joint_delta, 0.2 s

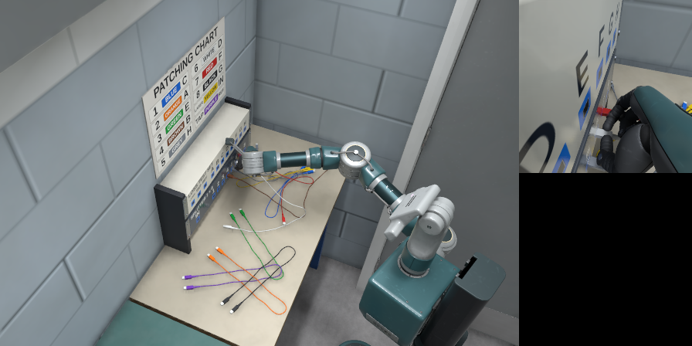R joints 100 12 -106 60 -123 83 -43, 771 -79 107, 51 13 -85, 27 -96 2, 0, tips 14 36 106, 18 57 109, 7 45 63, -10 43 56, -22 42 51. Torso joints 539. Base. Camera -102 791 1345, 46 -52 -72, -72 -69 4

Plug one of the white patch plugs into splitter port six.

R500501500504501505506500t507521487i505478484m500500500r500500500l501499501 B500500500
